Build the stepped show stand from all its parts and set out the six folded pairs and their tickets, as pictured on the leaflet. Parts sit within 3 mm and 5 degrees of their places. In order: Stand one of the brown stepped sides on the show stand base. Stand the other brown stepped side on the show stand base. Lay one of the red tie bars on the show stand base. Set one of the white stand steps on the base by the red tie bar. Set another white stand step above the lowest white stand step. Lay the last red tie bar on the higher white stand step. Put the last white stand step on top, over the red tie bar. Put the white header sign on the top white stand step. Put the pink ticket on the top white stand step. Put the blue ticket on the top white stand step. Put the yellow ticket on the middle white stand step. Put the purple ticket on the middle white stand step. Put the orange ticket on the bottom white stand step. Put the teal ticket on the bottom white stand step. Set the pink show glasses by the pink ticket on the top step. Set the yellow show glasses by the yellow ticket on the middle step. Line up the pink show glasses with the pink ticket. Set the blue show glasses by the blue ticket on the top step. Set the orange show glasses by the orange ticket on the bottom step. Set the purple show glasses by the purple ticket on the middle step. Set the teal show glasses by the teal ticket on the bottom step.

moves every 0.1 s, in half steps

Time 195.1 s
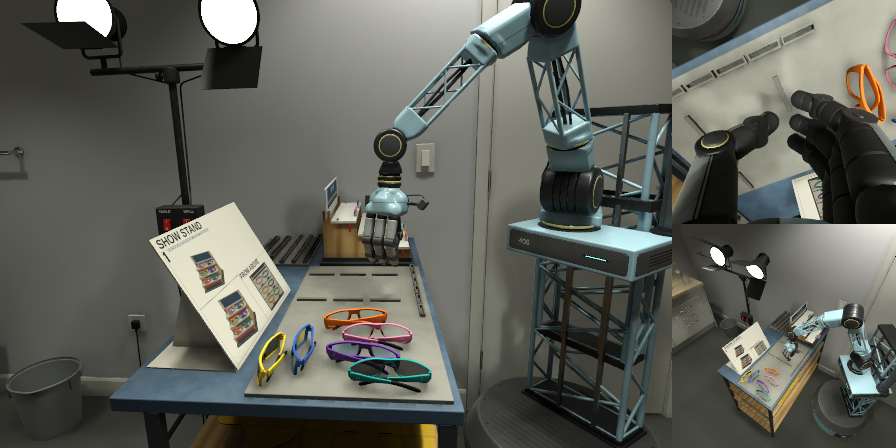C512 R528577507495600492450491414012t500482676i530517678m500517678r470516678e620434511

R470508378498470499500
R469508380498470499500
R467512379499472502500e474534448
R472516385499474502500e474538448
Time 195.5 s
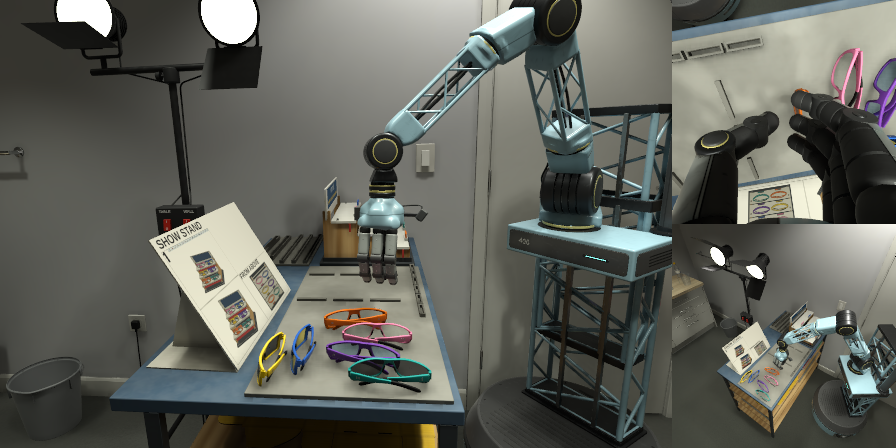C512 R522579480497600492471491405012t500482676i530517678m500517678r470516678e615441500

R474520397498476499500e474538454
R478522415498480499500
R483524436497484501500
R489532453497490501500
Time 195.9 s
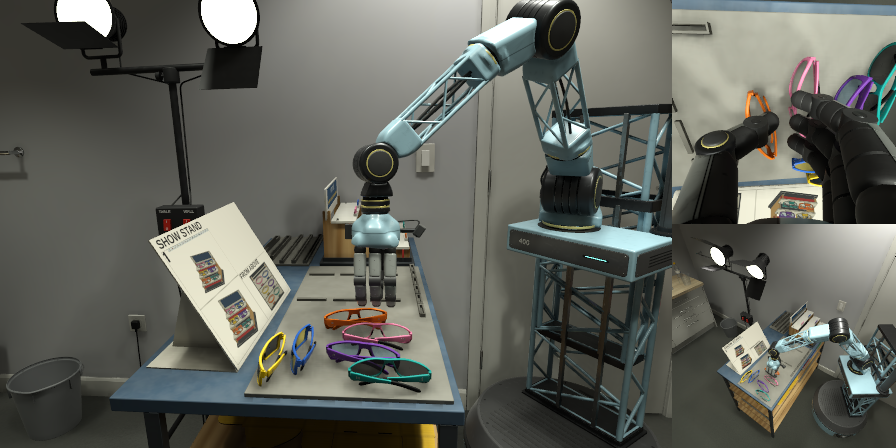C512 R517584460499600491486491401012t500482676i530517678m500517678r470516678e609449491

R491530471499494502500
R497518486
hold
hold
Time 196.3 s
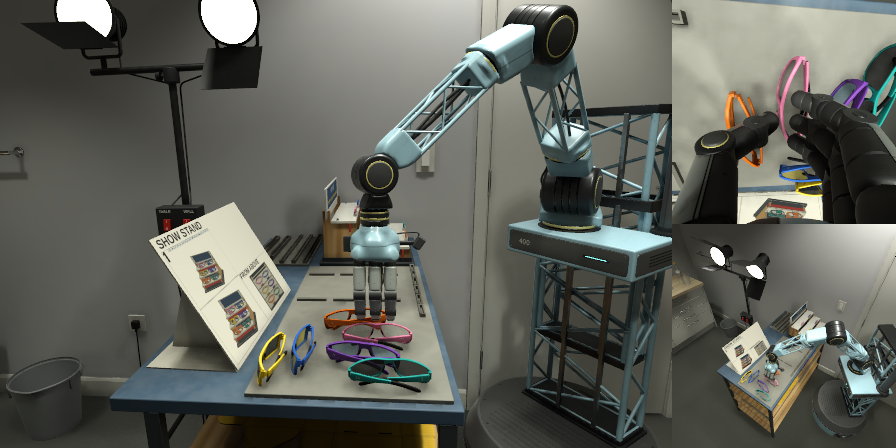C512 R516588456499600491489491401012t500482676i530517678m500517678r470516678e607452488

hold
R500514500
R502530501
R502538501498500499500
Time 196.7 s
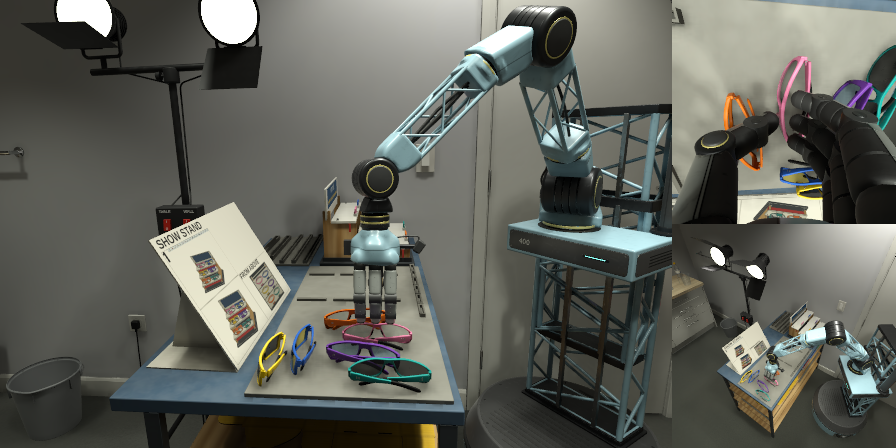C512 R516591456499600491489491401012t500482676i530517678m500517678r470516678e606453488

R502532501
R502520501
hold
hold
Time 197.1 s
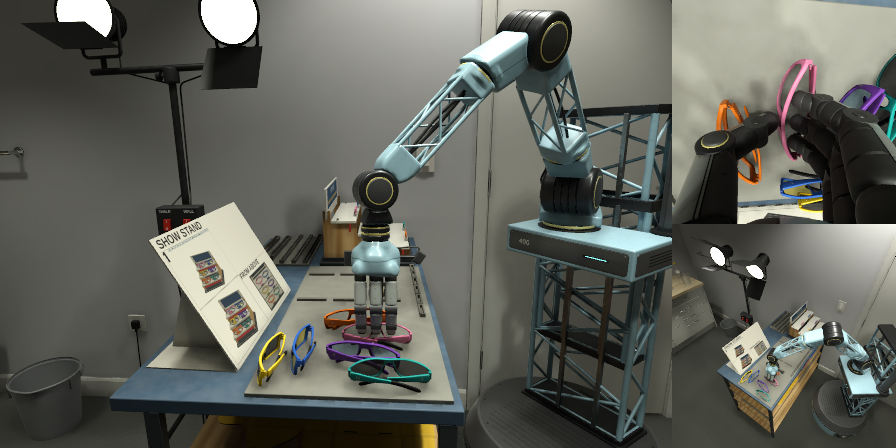C512 R517596456499600490489490401012t500482676i530517678m500517678r470516678e604455487

Rt500502500i500498500m500499500r500499500
Rt500505500i500495500m500496500r500496500
Ri500495500
Rt500501500i500498500m500496500r500495500
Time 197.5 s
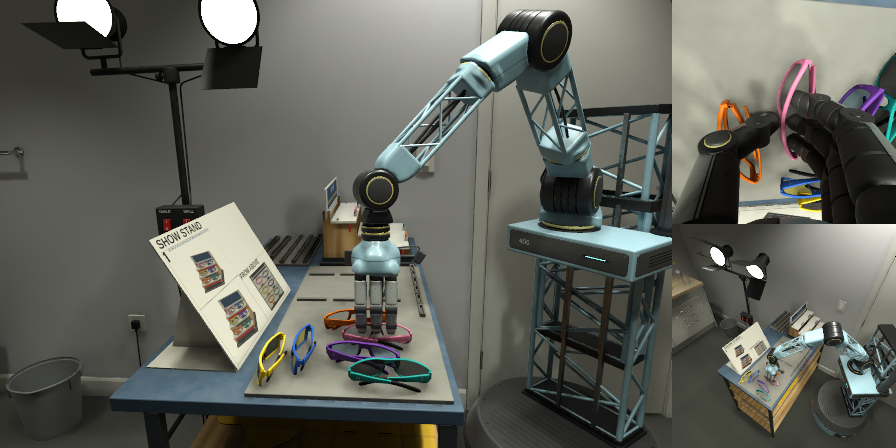C512 R517596456499600490489490401007t500484677i530514679m500514678r470514678e604455487

Rt500500499i500500499m500496500r500501500
Rm500496500
Rm500496500
Rm500501500r500499500
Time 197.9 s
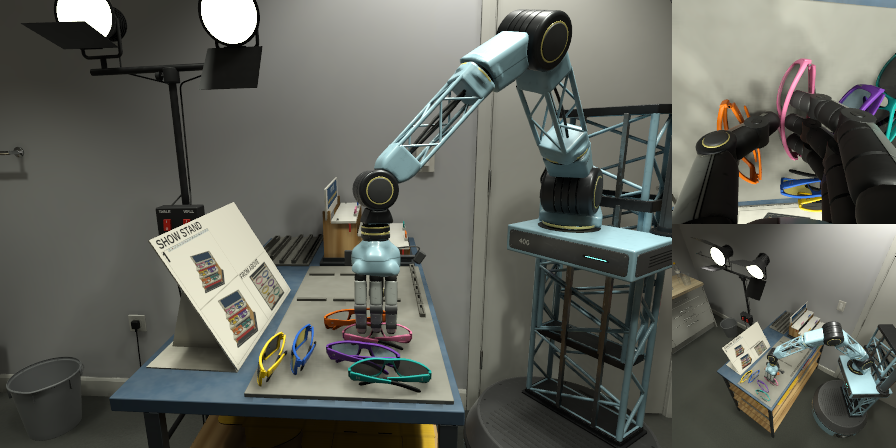C512 R517596456499600490489490401004t500483676i530515678m500510678r470515678e604455487

Rt500504498i500498499m500500499r500497499
Rt500507498i500496499m500498499r500496499
R499496502t500508497m500497499r500495498
R499482502i500496499m500497499
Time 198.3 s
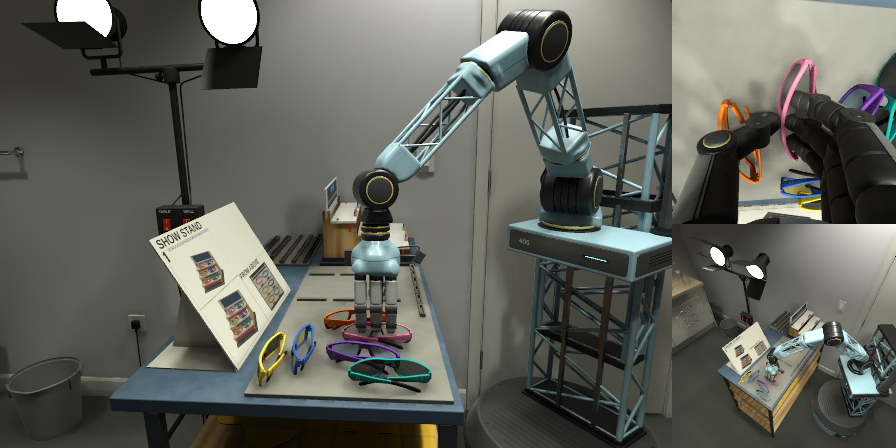C512 R517595456499600490489490401002t500484675i530514678m500510678r470514678e604455487

R500466500
R502460501
R500464500e518486502
R500476500r500497499
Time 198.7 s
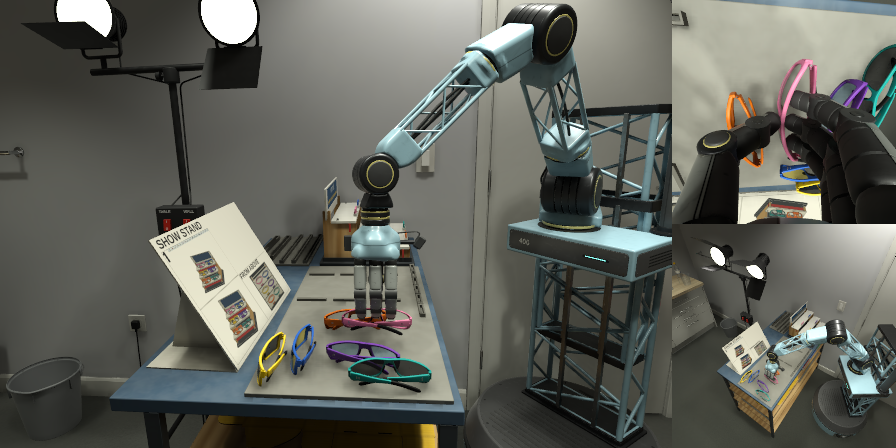C512 R517587456499600490489490401002t500484675i530514678m500510677r470514678e607451489

hold
hold
hold
R499484519500504500500
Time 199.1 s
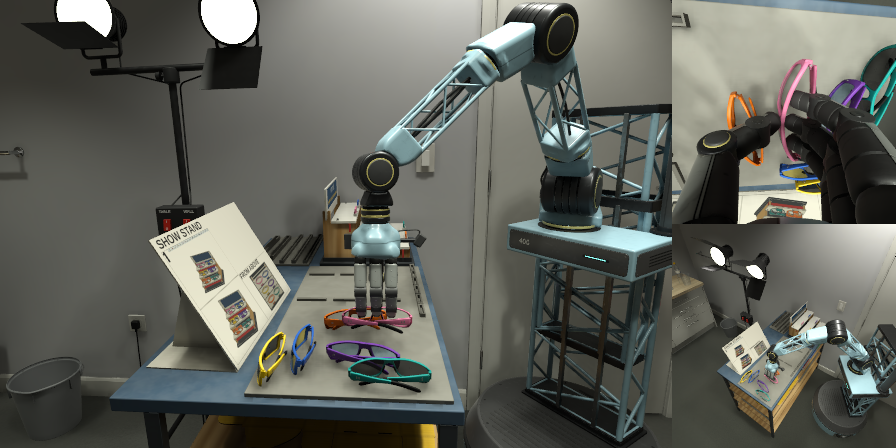C512 R517587457499600490489490401002t500484675i530514678m500510677r470514678e608451489

R497470544500510500500
R498462576500520500500
R496462599500528500500
R495464613500532500500
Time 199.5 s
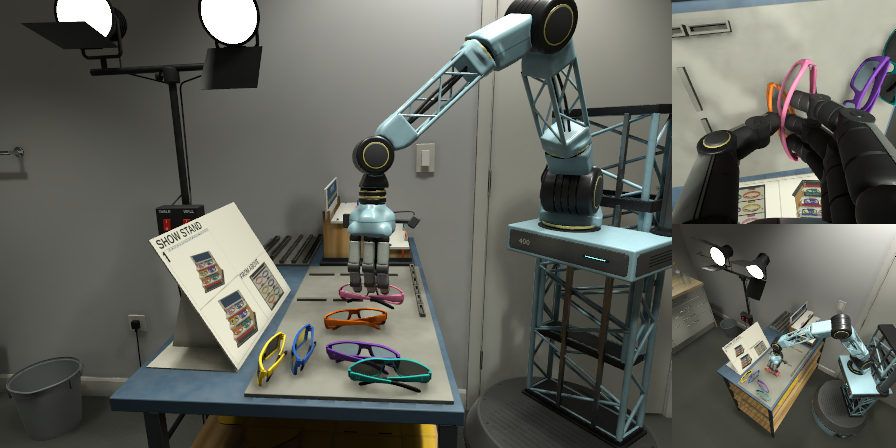C512 R516579475497599490472490404002t500484675i530514678m500510677r470514678e611445496

R495468618503532499500e515474535
R495470618503534499500e514480531
R496472616503534499500e511480534
R496472620503534499500e507482534
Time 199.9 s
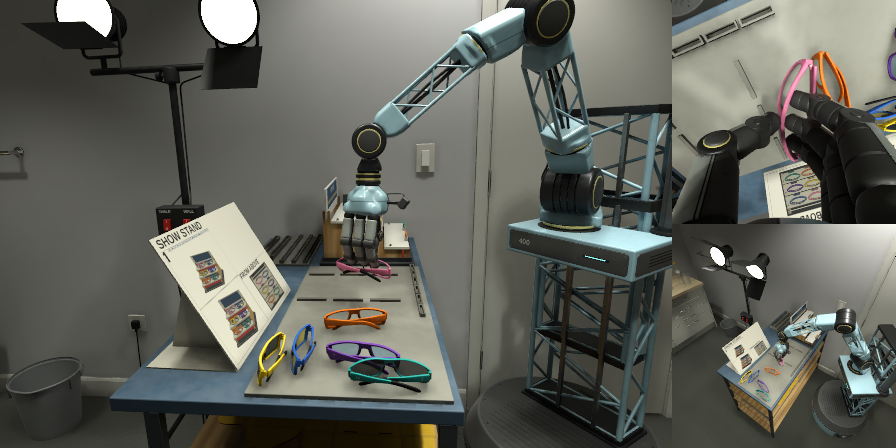C512 R515572501495600492449491415002t500484675i530514678m500510677r470514678e614440505

R495472619503534499500e505484532
R497472618503534499500e504488531
R495472618503534499500e500490530
R495472619503534499500e496492528
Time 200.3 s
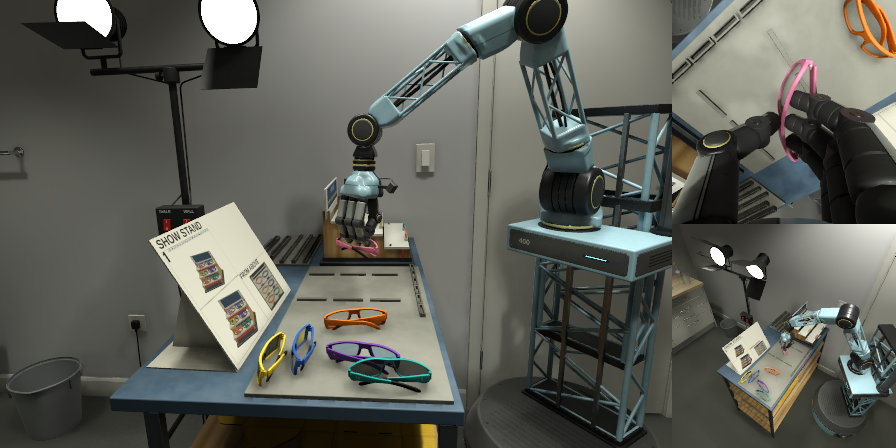C512 R514566527494600494428492431002t500484675i530514678m500510677r470514678e614436513

R495474618501534498500e493496525
R495472618500532500500e491498524
R495472619502532501500
R495472619503534499500
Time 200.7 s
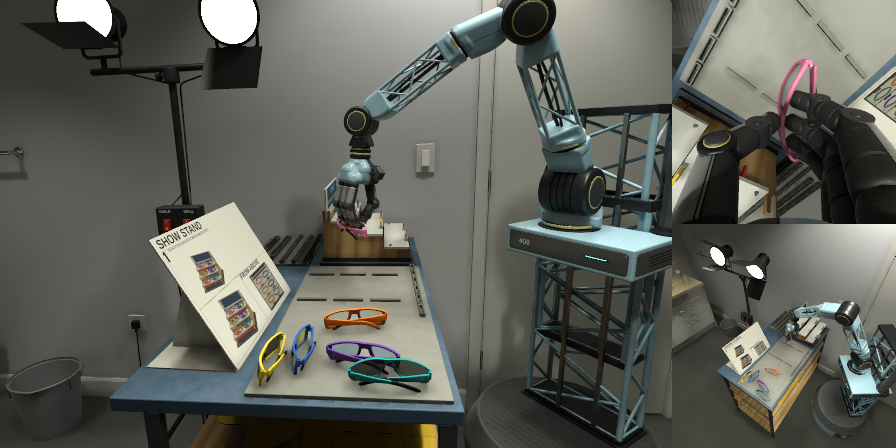C512 R513560553493600496413492451002t500484675i530514678m500510677r470514678e612436519

R495472618503534499500
R495472618503534499500
R495472619503534499500e467512520
R495474618501534498500e463516520
